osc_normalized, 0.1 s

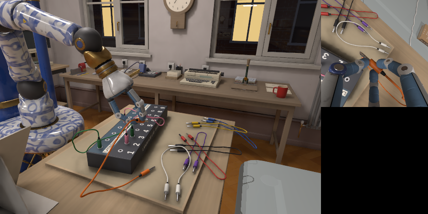R 646 -37 220, 50 18 -85, 31 -95 -1, 16, tips 0 -21 147, 13 6 146, -12 5 146. Base. Camera 983 -508 478, -45 81 -36, 87 49 1

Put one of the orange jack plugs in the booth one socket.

[-0.065, 0.012, 0.022, -0.201, -0.087, 0.093, 0.99, 0.000, 0.000, 0.000, 0.000, 0.000, 0.000, 0.000, 0.000, 0.000, 0.000, 0.000, 0.000]
